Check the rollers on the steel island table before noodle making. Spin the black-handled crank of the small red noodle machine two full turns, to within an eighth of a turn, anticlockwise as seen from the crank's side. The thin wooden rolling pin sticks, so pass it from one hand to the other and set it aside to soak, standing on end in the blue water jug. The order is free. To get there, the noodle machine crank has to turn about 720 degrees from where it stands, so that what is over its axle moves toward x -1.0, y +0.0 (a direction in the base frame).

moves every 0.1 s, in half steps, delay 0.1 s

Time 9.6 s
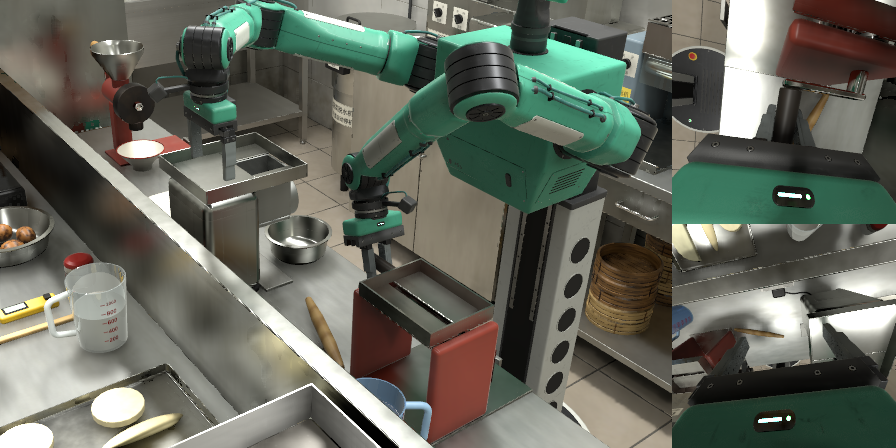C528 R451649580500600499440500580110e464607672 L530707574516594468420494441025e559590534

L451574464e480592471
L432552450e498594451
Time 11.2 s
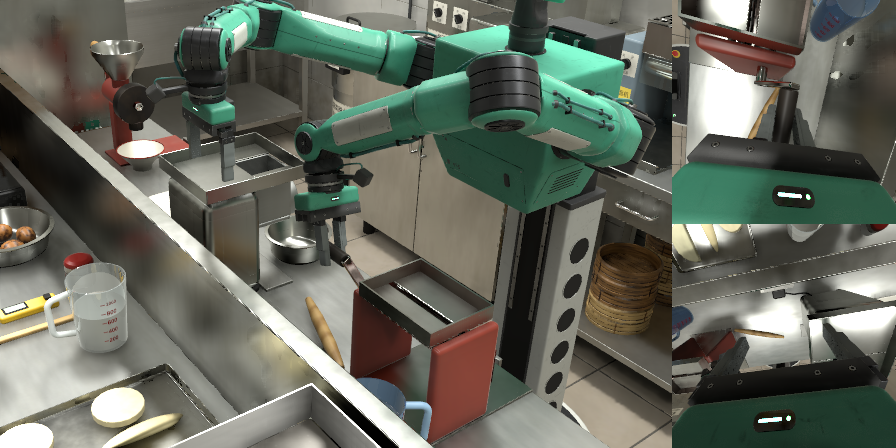C528 R450649580500600500440500580110e464606672 L509683559513594467420491441025e566590524

L586534562
R497500499 L573556552e483518507
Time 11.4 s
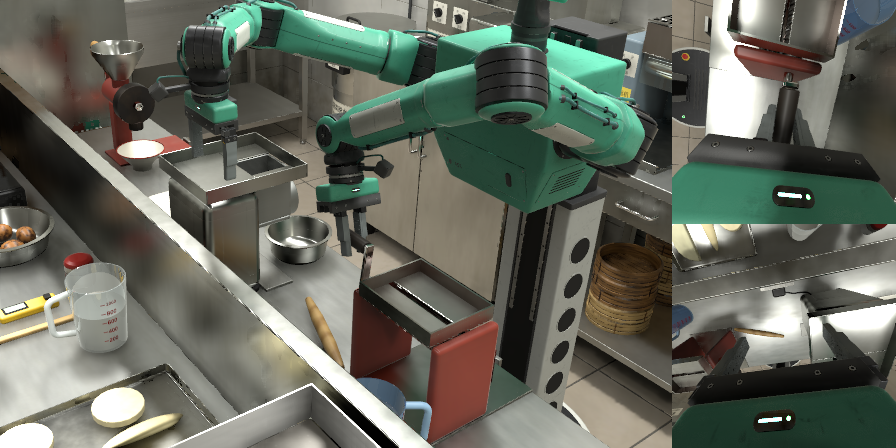C528 R451649580500600499440500580110e464607672 L519684566514593467420492441024e568588525

L560570543e473526513
R502498499 L543580532
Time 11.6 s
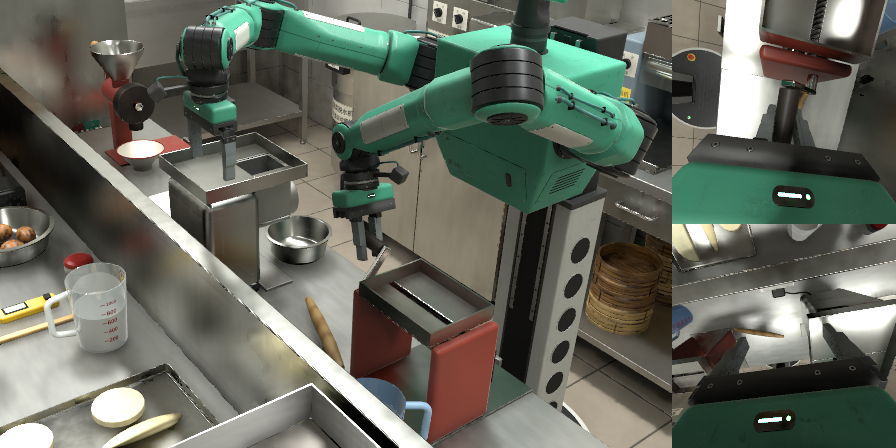C528 R451649580500600500441500580110e464607672 L525690570515594468420492441024e567589526

L531590522
L509592505
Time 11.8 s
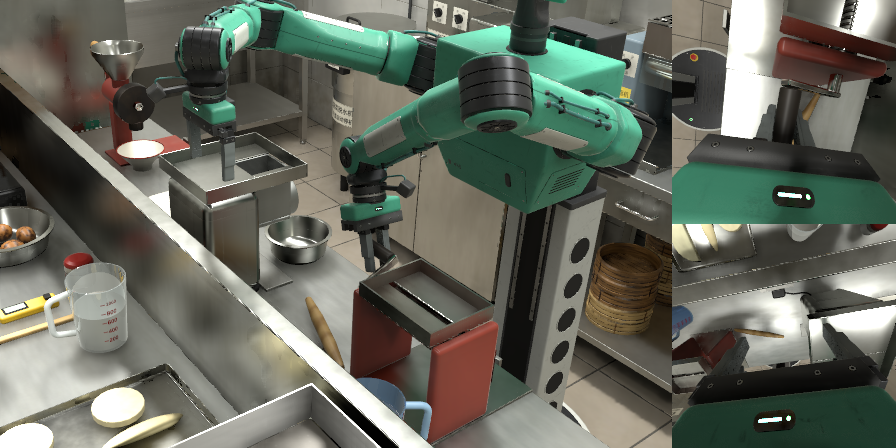C528 R451649580500600500440500580110e464607672 L529699573515594468420493441025e563592527

L490594491
L467584472
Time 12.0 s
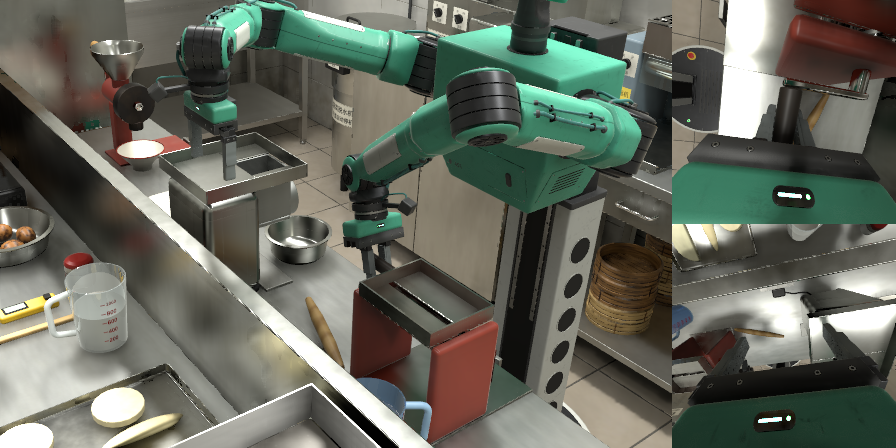C528 R451649580500600499440500580110e464607672 L530706574516594468419493441025e560598528

L446570457
L428548445
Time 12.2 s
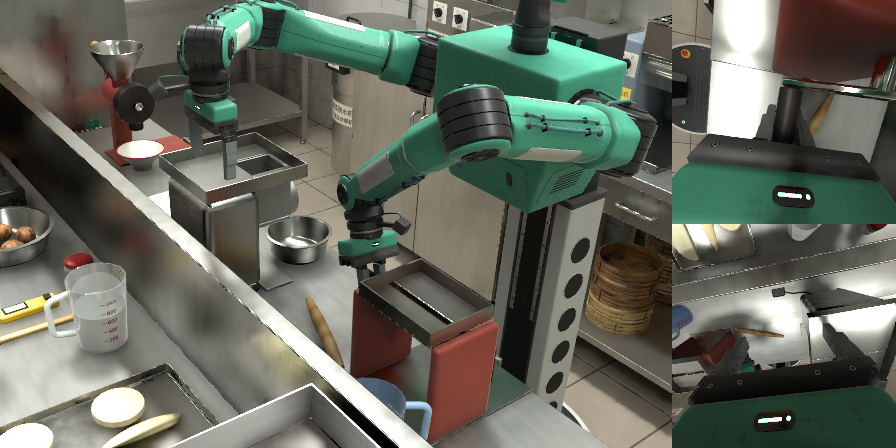C528 R451649581500600499441500580110e464607672 L527717572515594468419493441024e557605528

L415520435e495532493
L410486431e504510490
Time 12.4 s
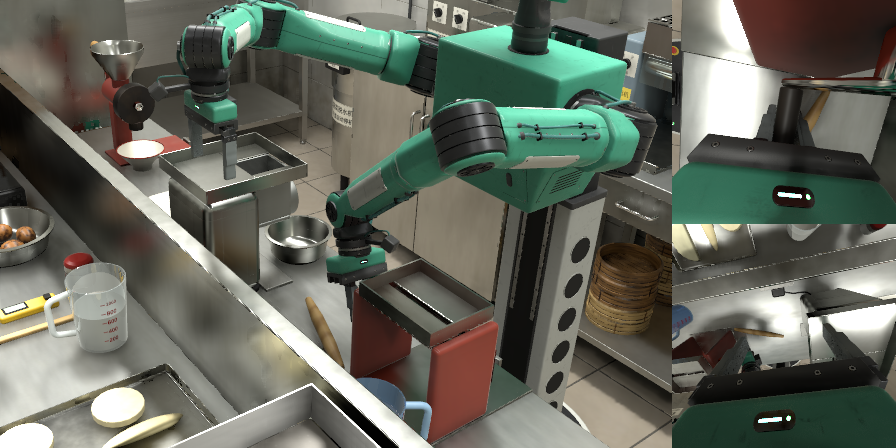C528 R451649580500600499441500580110e464607672 L520723567515593468419493441024e555611528

L507498501502500499500
R510494504 L508498503
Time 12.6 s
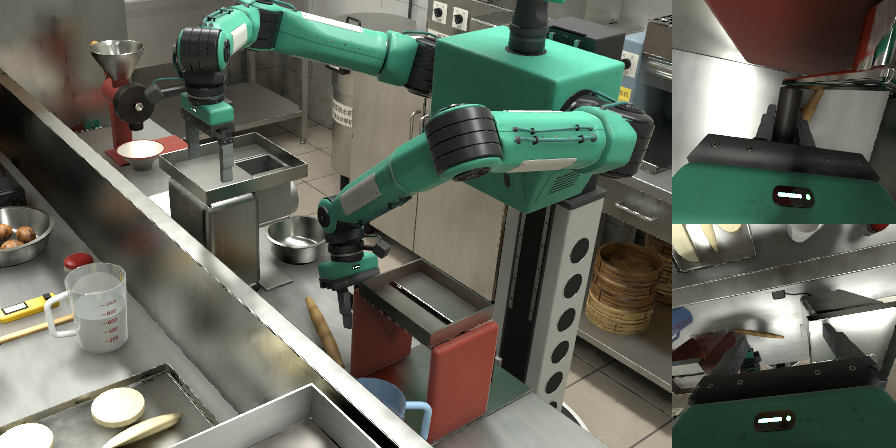C528 R450650580500600500441500580110e464607672 L518724566515593468420493441025e554612528

hold
hold
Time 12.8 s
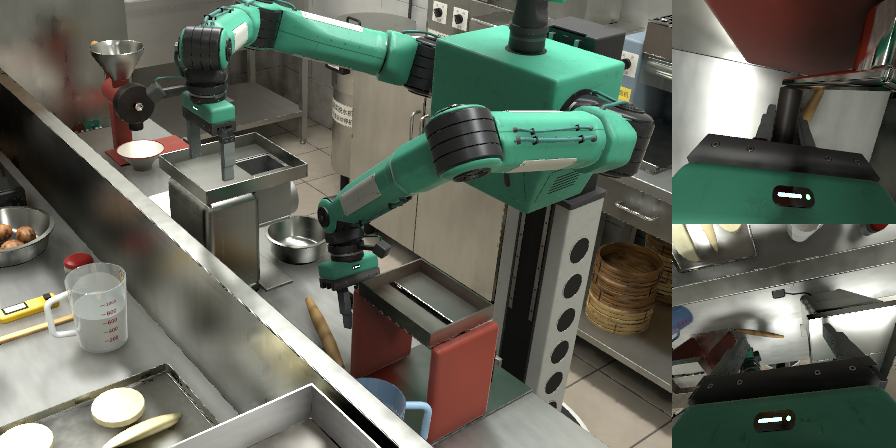C528 R450649580500600499440500580110e464607672 L519724566516594468420494441025e554612527

hold
L495500493
R504496500 L482502483
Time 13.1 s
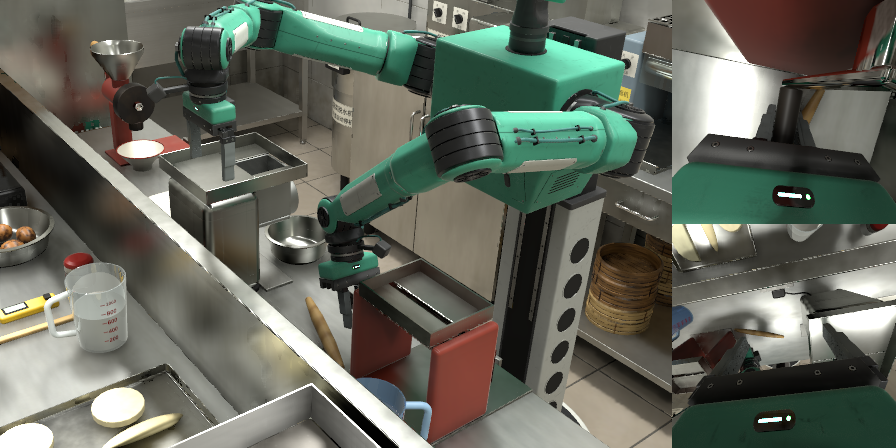C528 R450649580500600499440500580110e464607672 L519724566516594469420494441025e555612527

L465500471
L452494461500500500500
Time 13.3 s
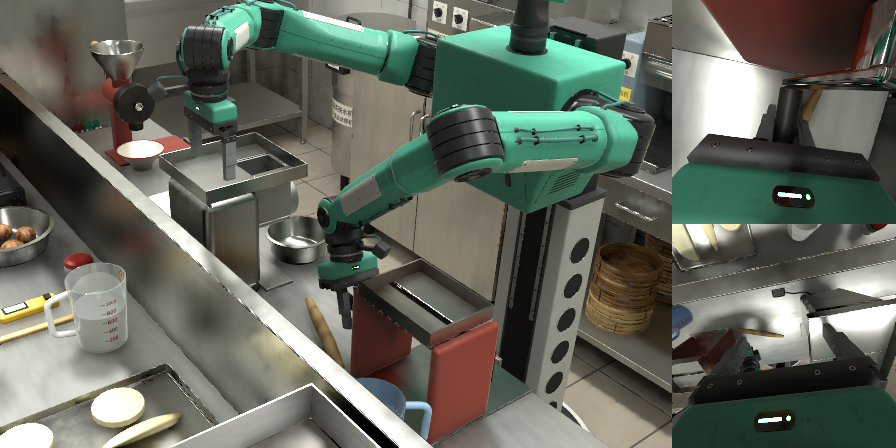C528 R451649580500600499440500580110e464607672 L518724565515594468420492441024e555613527

L446480457
R502500499 L449466458
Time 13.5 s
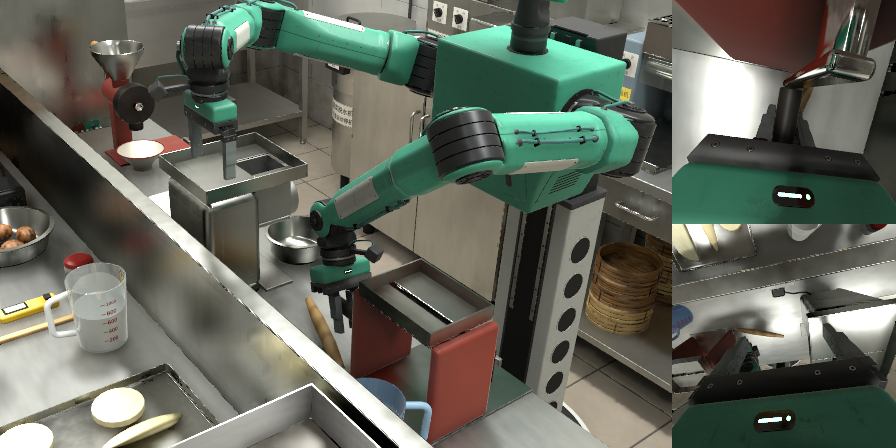C528 R451649580500600499441500580110e464607672 L513724562514593467420491441025e554614527

L455454464
L464444469
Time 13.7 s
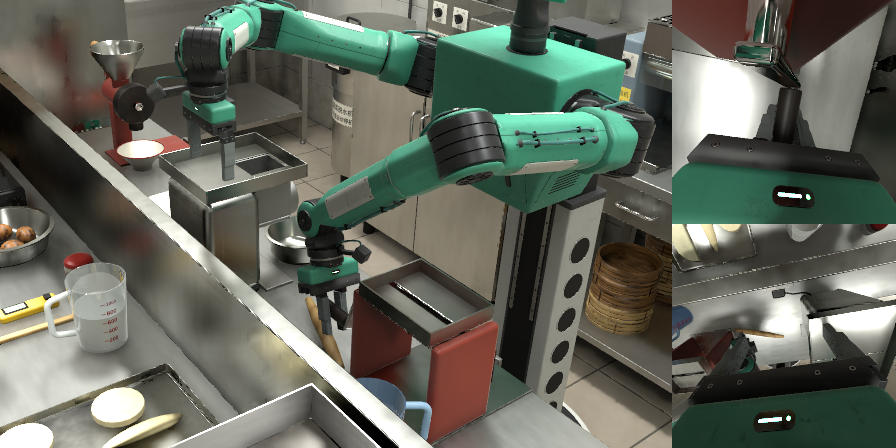C528 R450649580500600500440500580110e464607672 L507722558514593467420491441024e555613526

L473434476
L481428484e511466500
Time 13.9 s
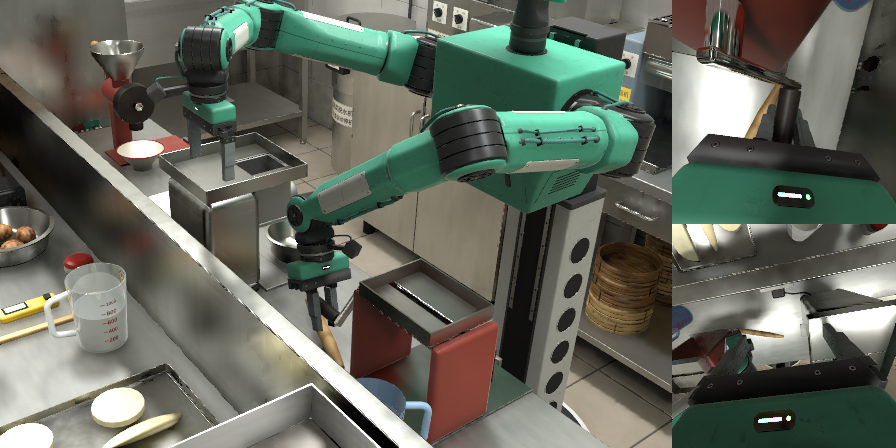C528 R450649580500600500440500580110e464607672 L503717555514593467420491441024e556611526

L493428494
L505424502
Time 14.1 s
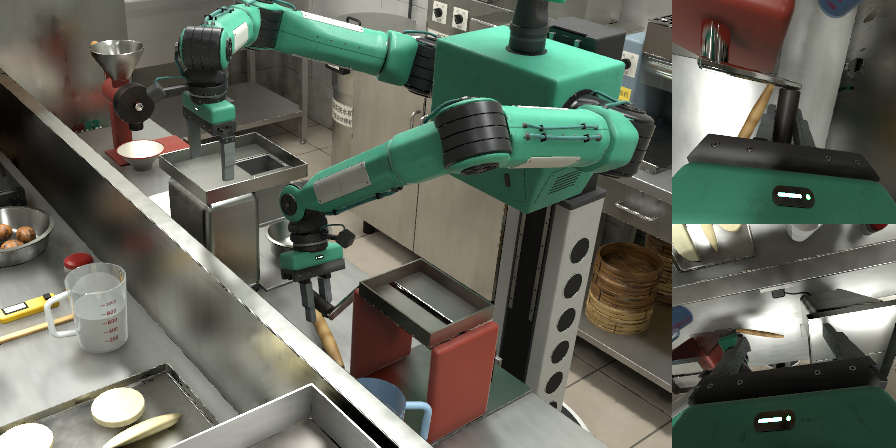C528 R450649580500600500441500580110e464607672 L500710553514593467420492441025e557607526

L523426514
L536428524
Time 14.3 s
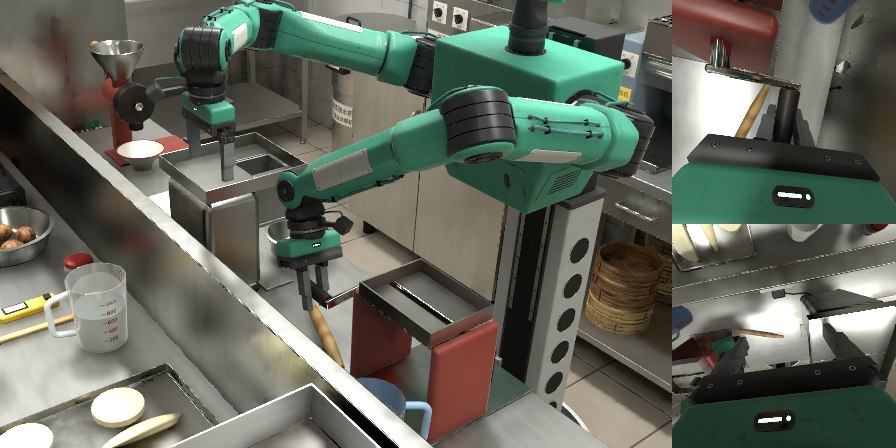C528 R450649580500600500440500580110e464607672 L499703552514593467420491441025e559603525

L551440535
L563454544
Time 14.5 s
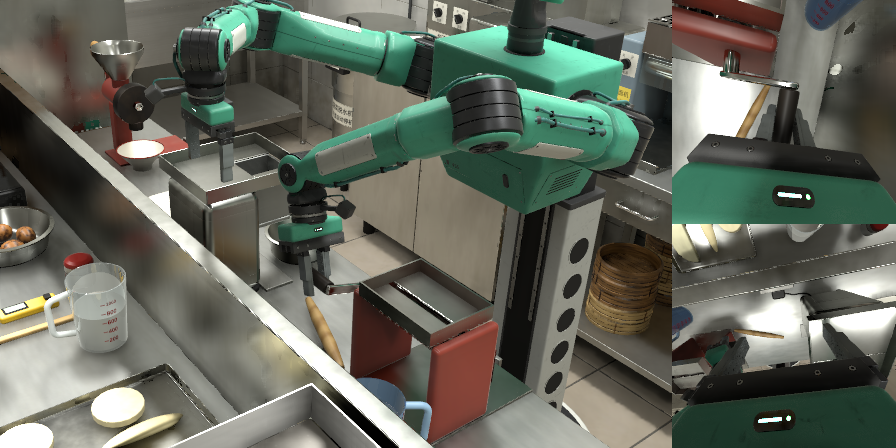C528 R450650580500600500441500580110e464607672 L500695553513593467420490441024e562598525

L573472552
L576492554
